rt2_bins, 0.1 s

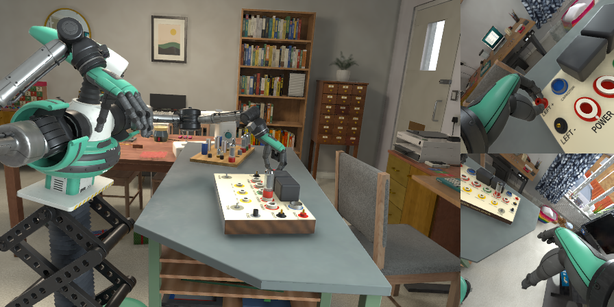R 341 -327 290, 1 0 -100, 100 0 1, 96, tips 15 -12 123, 21 106 124, 4 106 125, -13 107 122, -28 104 102. L 678 199 74, -2 0 -100, -100 3 2, 10, tips 15 -34 124, 24 -58 124, 7 -61 125, -10 -41 57, -21 -40 52. Base. Camera 683 -1038 433, -13 96 -24, 99 15 5

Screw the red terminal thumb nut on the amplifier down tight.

0 128 128 128 128 128 128 0 128 128 128 128 128 128 128 128 128 128 128 128 128 128 128 128 128 128 127 128 89 255 128 128 128 128 128 128 128 128 128 128 128 128 128 128 128 128 128 128
